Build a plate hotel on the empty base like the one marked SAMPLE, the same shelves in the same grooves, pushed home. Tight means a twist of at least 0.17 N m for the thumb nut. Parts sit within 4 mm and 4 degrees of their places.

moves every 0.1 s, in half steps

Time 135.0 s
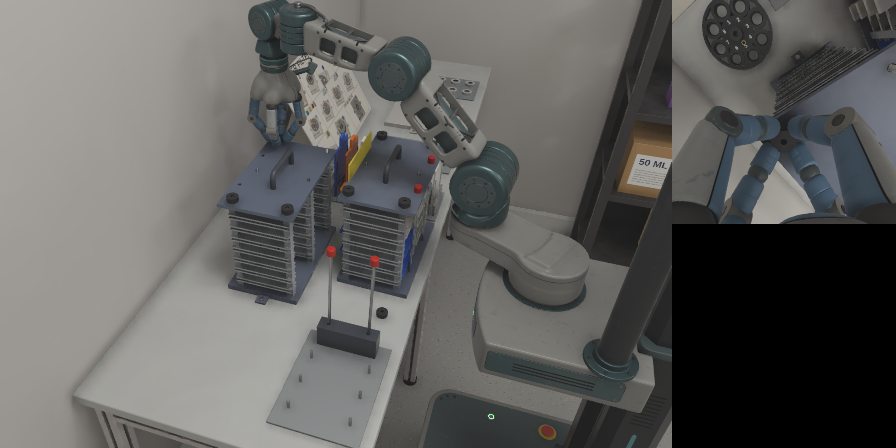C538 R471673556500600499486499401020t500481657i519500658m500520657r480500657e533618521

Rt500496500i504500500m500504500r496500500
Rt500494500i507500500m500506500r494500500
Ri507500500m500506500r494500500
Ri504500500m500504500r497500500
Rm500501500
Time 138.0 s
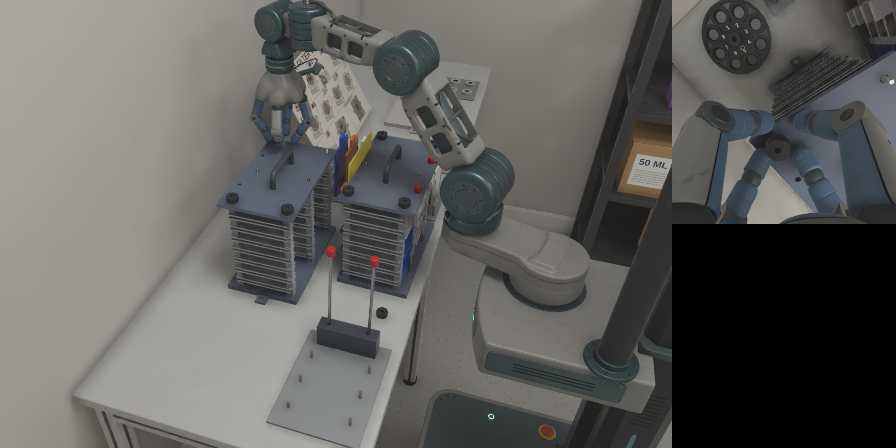C538 R474673558500600500486500401033t500474657i526500658m500527658r471500659e535613518

R458500523r506500498
R457500482
R480504454m500493498r501500500
R518500457i497500499m500497499
R541500478i495500498
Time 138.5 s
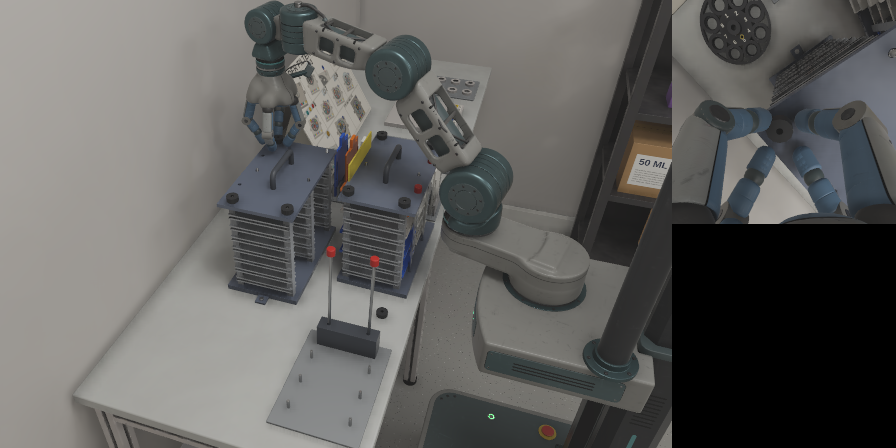C538 R471674554500600500485500401037t500470659i527500658m500526657r474500658e531615517

R542502516i498500499
R519498544t500505498
R483500545t500501499
R458502525r506500498
R457502482m500496499
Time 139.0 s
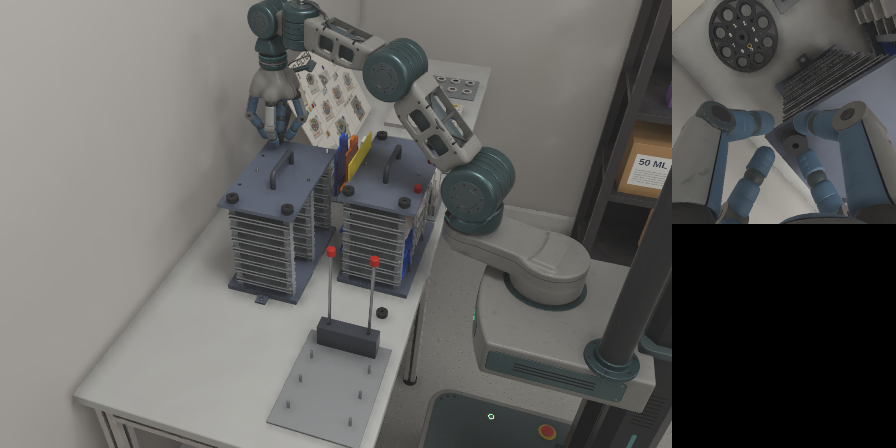C538 R471673560500600500486500401038t500475657i526500657m500531659r474500658e530618521

R478504455m500493498r501500499
R516500458m500497499e522460455
R541500478i495500499m500499500r499500500
R542500516
R522498545t500505499i499500500m500501500
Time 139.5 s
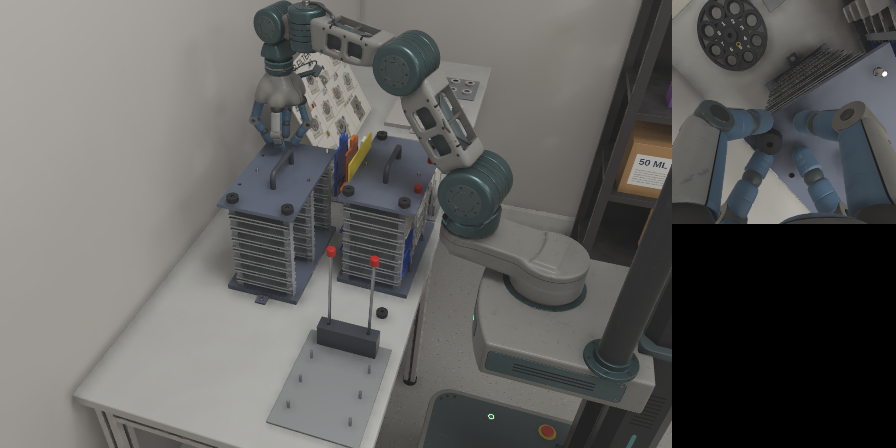C538 R474673555499600500486500401033t500473657i525500657m500526658r469500659e534612515

R483500545
R457502521i501500500r506500498
R457502482t500499500m500496499r503500499
R478504455t500499500m500493498r501500500
R507500457i497500499m500497499
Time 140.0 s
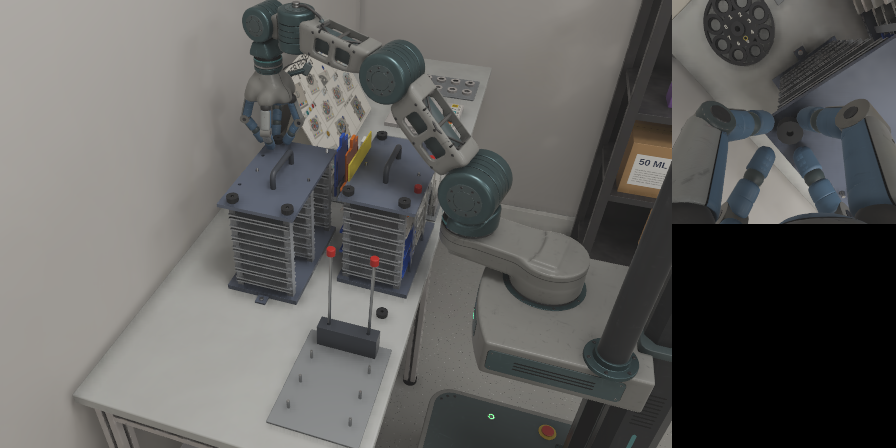C538 R468674555500600500486500401034t500473658i529500658m500526657r474500657e529618518

R526500475i495500499
R541500495t500503499
R536500517t500506498i499500500
R514500542t500506498
R484500548t500502500
